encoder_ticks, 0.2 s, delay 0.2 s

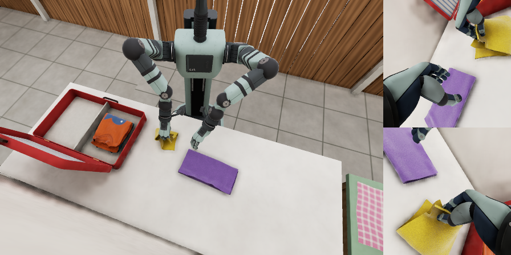R joints 137 15 29 122 37 14 10, 480 -161 92, -7 2 -100, 99 -15 -8, 2, tips 12 27 105, 18 42 105, 2 42 106, -11 39 102. L joints 122 19 54 102 31 -1 -48, 523 3 134, 0 0 -100, -71 70 0, 50, tips 12 -8 104, 17 -71 106, 4 -70 105, -11 -71 102. Torso joints 686. Base. Camera 968 -15 1082, -48 -2 -87, -3 100 0
3603,2219,2378,3441,2470,2204,2166,2,12,27,105,18,42,105,2,42,106,-11,39,102,3431,2265,2666,3204,2398,2041,1496,50,12,-8,104,17,-71,106,4,-70,105,-11,-71,102,686,0,0,2048

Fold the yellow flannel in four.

3629,2230,2382,3500,2453,2252,2134,0,15,52,96,15,28,99,4,33,102,-10,39,102,3431,2265,2666,3204,2398,2041,1496,50,12,-8,104,18,-71,106,4,-70,105,-11,-71,102,686,0,0,2048
